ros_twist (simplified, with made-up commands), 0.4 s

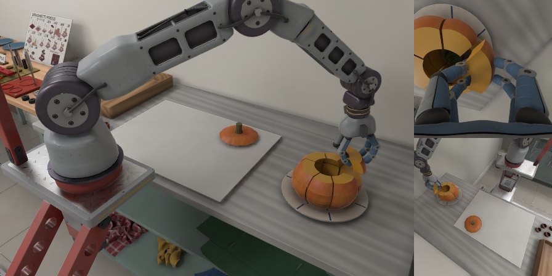R 746 -506 141, 10 -13 -99, 58 -80 16, 32, tips 18 -23 145, 18 26 146, -18 25 146, -18 -23 146. Base. Camera -193 -627 751, 69 49 -54, 57 -82 -2

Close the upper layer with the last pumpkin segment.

twist: {linear: {x: -0.001, y: -0.002, z: -0.011}, angular: {x: -0.04, y: -0.02, z: -0.03}}
gripper: {position: 0.017}
thumb: {thumb_x: 0.000, thumb_y: 0.000, thumb_z: 0.000}
index: {index_x: 0.000, index_y: 0.000, index_z: 0.000}
middle: {middle_x: 0.000, middle_y: 0.000, middle_z: 0.000}
ring: {ring_x: 0.000, ring_y: 0.000, ring_z: 0.000}
cmd_vel: {linear: {x: 0.000, y: 0.000}, angular: {z: 0.000}}
